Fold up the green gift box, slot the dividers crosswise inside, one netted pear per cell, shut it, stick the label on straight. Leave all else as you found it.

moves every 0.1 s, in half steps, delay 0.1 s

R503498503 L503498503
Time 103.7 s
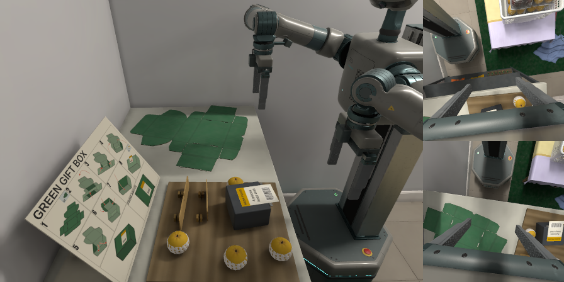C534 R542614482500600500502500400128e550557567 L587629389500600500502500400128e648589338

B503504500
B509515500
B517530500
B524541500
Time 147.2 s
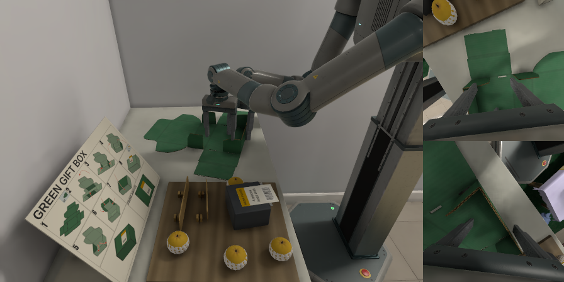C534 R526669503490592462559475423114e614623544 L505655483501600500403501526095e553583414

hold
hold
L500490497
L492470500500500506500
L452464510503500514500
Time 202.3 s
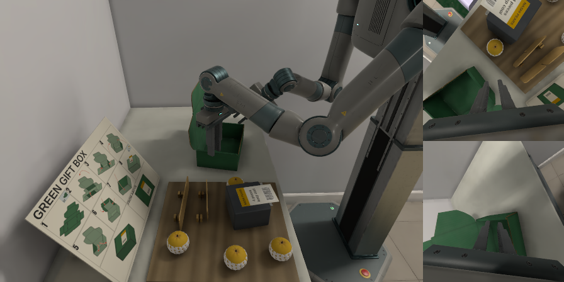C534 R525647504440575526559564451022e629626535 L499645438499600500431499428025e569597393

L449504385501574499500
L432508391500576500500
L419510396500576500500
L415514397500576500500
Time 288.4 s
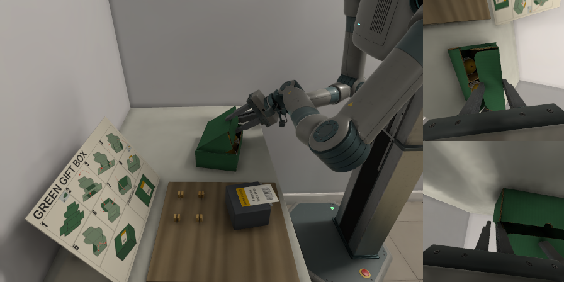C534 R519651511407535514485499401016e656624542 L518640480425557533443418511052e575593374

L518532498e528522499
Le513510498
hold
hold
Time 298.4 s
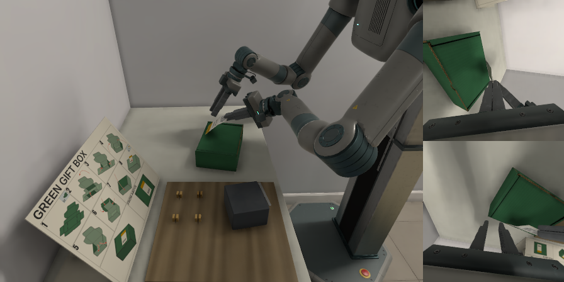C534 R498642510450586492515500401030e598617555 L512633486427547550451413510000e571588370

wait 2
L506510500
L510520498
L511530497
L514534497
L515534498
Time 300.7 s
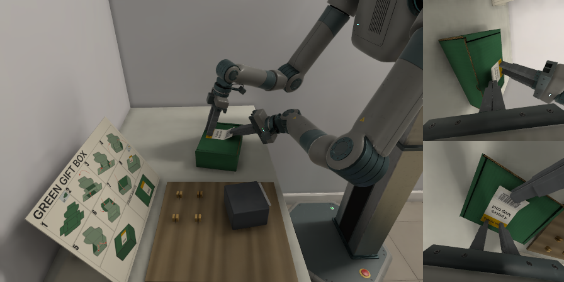C534 R494653489472596496515500401030e583612534 L518650485427547550451413510000e581597371

L504494501500500500514
L507488498
L532482486
L558478472
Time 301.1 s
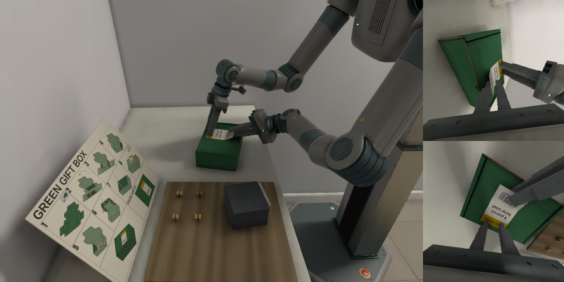C534 R494653489472596496515500401030e583612534 L517650485427547550451413510014e581596370

L585490461
L592514462e558512461
L574552476e557522482
L545580487e547528502
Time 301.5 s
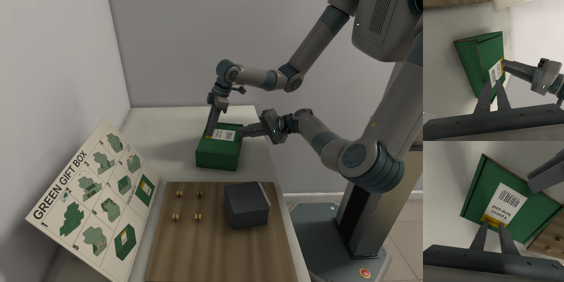C534 R494653489472596496515500401030e583612534 L530649479427547550451413510014e589598364

L504578498
R504502501 L475554507
R518502498499500504500 L471526508
R535504494498500509500 L480510506
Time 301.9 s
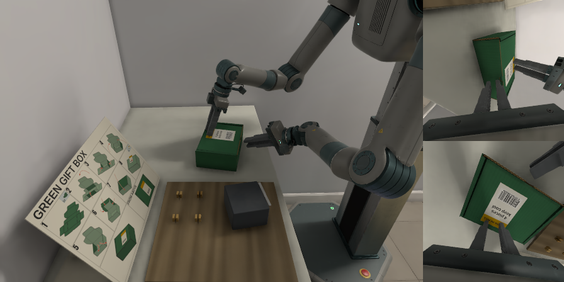C534 R494653489471596496515500401030e583612534 L531660479427547550451413510014e592601367

R552504491498500511500
R560504490498502511500
R560504490498502511500
R559504489498502509500
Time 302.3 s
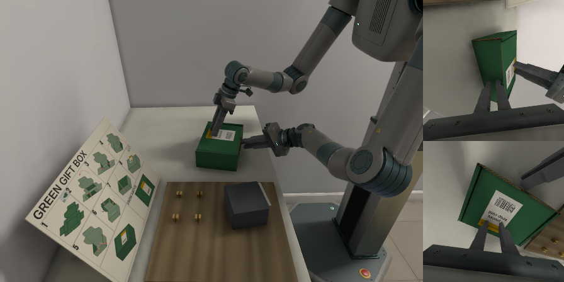C534 R501653488465593495515501401030e593617536 L530661479427546550452413510014e592601367

R560504490498500509500
R562504489498500509500
R563504490498500509500
R560506490497500506500
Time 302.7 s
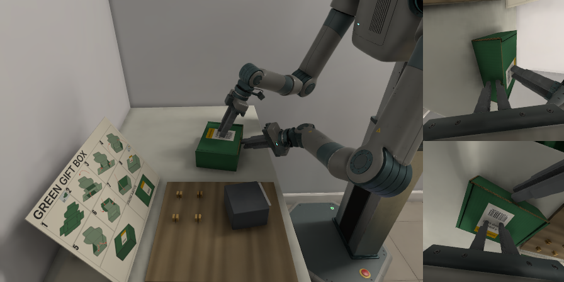C534 R509653486457590495514501401030e603620538 L530661479427546550452413510014e592601367

R545504493497498503500
R528504496
hold
hold
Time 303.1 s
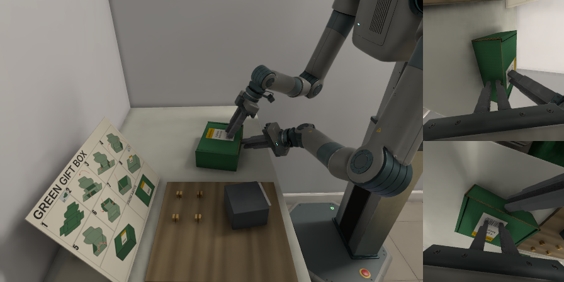C534 R515653484454589494515501401030e608622539 L530661479427546550452413510014e592601367

hold
R504504501
R504496501498502509500 L511492494499500499536
R506480503496502531500 L539478481
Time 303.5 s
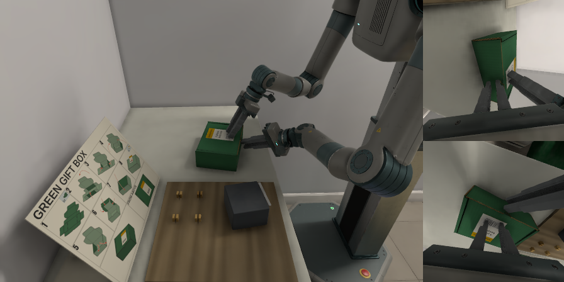C534 R515653484455589493515500401030e608622539 L530661479427547550451413510019e592601367

R512466505492502550500 L544446461
R509446508490500567500 L543432436e515456424
R516438521488508560520 L522416417e508436409
R523438543490524543500 L506410408e505422404
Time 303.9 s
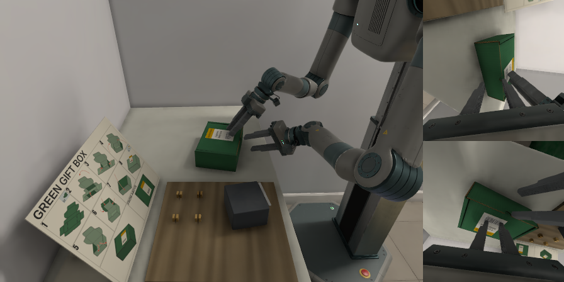C534 R516648485434574491514501401030e623625546 L536654472427547550451413510050e595596357

R527440571490544523500 L497422421e504430419
R532442598489558506500 L496450448
R532454592490554499500e542504454
R524470566493538496500
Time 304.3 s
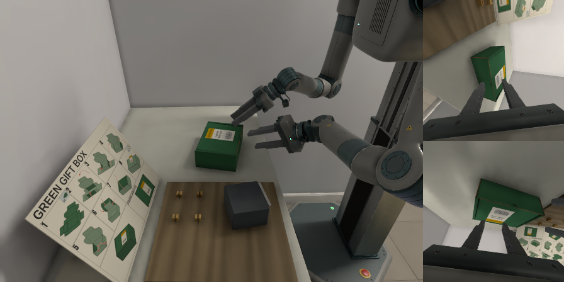C534 R519640494424564500496496400050e633626544 L535643461427547550451414510050e595588347

R513486536
L502498504
hold
hold
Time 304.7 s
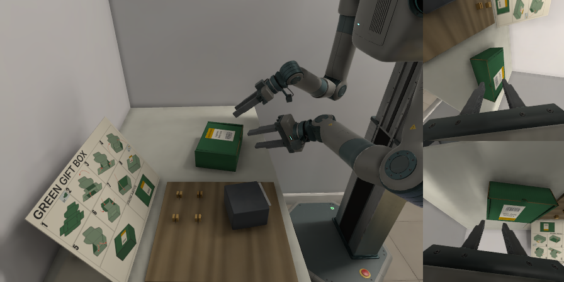C534 R522636502426566511480493402050e636626540 L535643460427547550451413510050e595587346

hold
hold
L503498503
hold
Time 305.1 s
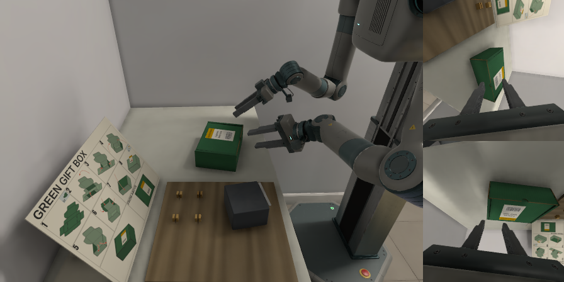C534 R522636502426566511480493402050e636626540 L535643460427547550451413510050e595587346

hold
hold
L503498503
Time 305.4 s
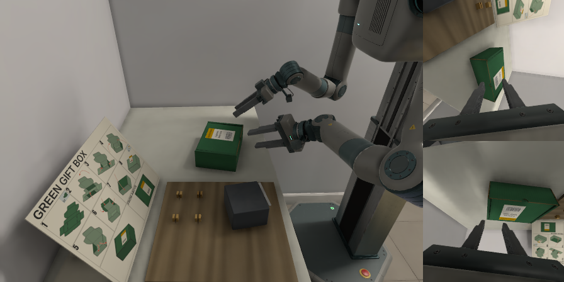C534 R522636502426566511480493402050e636626540 L535642460427547550451413510050e595587346

done
